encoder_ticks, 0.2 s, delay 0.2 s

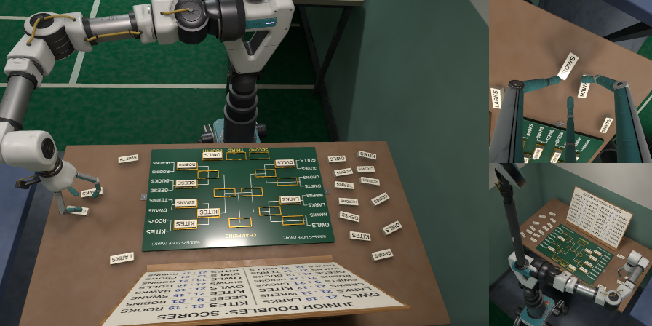R joints 70 92 -66 82 -89 88 9, 438 -615 855, -1 1 -100, -95 31 1, 48, tips 0 -30 199, 26 15 199, -27 15 199. Torso joints 271. Base. Camera 887 -286 1743, -47 18 -87, 23 97 8
2845,3095,1296,2986,1038,3047,2149,48,0,-30,199,26,15,199,-27,15,199,271,0,0,2048

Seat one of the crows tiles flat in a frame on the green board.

2836,3077,1300,2915,1033,3037,2105,48,0,-31,199,27,16,199,-27,15,199,271,0,0,2048
